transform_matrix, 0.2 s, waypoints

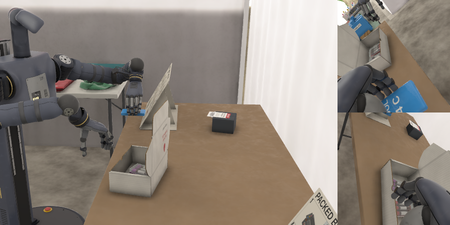R 544 -217 932, 1 0 -100, 34 94 0, 71, tips 15 3 125, 21 89 126, 4 90 126, -12 90 122, -28 91 108. L 463 218 933, 0 0 -100, -34 94 0, 51, tips 14 -10 124, 21 -76 125, 4 -77 126, -12 -76 122, -27 -89 109. Base. Camera 1279 -1286 1516, -36 87 -33, 92 39 1
right matrix: -0.942 0.335 0.005 0.544 0.335 0.942 0.003 -0.217 -0.004 0.004 -1.000 0.932; gripper: 0.071; thumb: 0.015 0.003 0.125; index: 0.021 0.089 0.126; middle: 0.004 0.090 0.126; ring: -0.012 0.090 0.122; little: -0.028 0.091 0.108
left matrix: -0.941 -0.338 0.002 0.463 -0.338 0.941 0.000 0.218 -0.002 -0.001 -1.000 0.933; gripper: 0.051; thumb: 0.014 -0.010 0.124; index: 0.021 -0.076 0.125; middle: 0.004 -0.077 0.126; ring: -0.012 -0.076 0.122; little: -0.027 -0.089 0.109
base: 0.000 0.000 0.000

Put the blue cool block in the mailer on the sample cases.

right matrix: -0.941 0.337 -0.002 0.541 0.337 0.941 0.000 -0.222 0.002 0.000 -1.000 0.932; gripper: 0.072; thumb: 0.016 0.004 0.125; index: 0.021 0.090 0.126; middle: 0.003 0.090 0.126
left matrix: -0.942 -0.335 0.001 0.479 -0.335 0.942 0.000 0.191 -0.001 -0.001 -1.000 0.931; gripper: 0.037; thumb: 0.015 -0.029 0.122; index: 0.020 -0.067 0.124; middle: 0.004 -0.071 0.124; ring: -0.012 -0.074 0.122; little: -0.028 -0.090 0.109
